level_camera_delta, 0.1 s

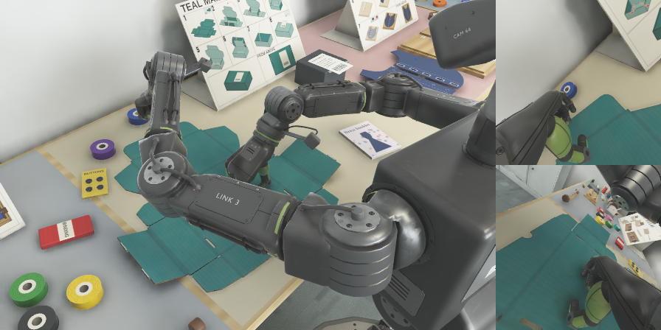R 13 670 676, 0 100 0, -75 0 -66, 29, tips 16 17 106, 16 78 107, 6 43 75, -10 40 67, -22 39 60. L -201 626 885, 6 100 -6, 61 -8 -79, 29, tips 16 -16 107, 16 -77 108, 6 -43 74, -10 -40 66, -21 -39 60. Base. Camera 669, 1 65 76, 100 -2 0

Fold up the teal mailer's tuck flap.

R500517502499500499501t500500500i500499501m500500500r500500500l500501500 L489524525500494501500t500500500i500500500m500500499r500500500l500501500 B500500500
